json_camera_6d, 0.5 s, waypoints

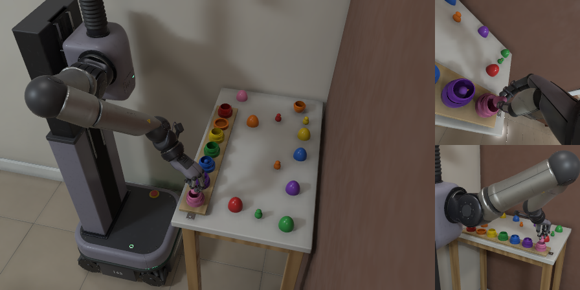R -66 115 1166, 3 74 67, 83 36 -42, 8, tips 12 30 104, 20 50 106, 5 51 105, -9 36 47. Base. Camera 1796, 0 -72 -70
{"arm": {"position": [-0.066, 0.115, 1.166], "rotation": [0.551, -0.572, 0.608, 0.834, 0.355, -0.422], "gripper": 0.008, "thumb": [0.012, 0.030, 0.104], "index": [0.020, 0.050, 0.106], "middle": [0.005, 0.051, 0.105], "ring": [-0.009, 0.036, 0.047]}, "base": [0.000, 0.000, 0.000]}

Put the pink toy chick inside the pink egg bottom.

{"arm": {"position": [-0.067, 0.126, 1.177], "rotation": [0.551, -0.576, 0.604, 0.834, 0.350, -0.427], "gripper": 0.000, "thumb": [0.014, 0.042, 0.101], "index": [0.018, 0.043, 0.104], "middle": [0.005, 0.045, 0.102], "ring": [-0.008, 0.035, 0.048]}, "base": [0.000, 0.000, 0.000]}
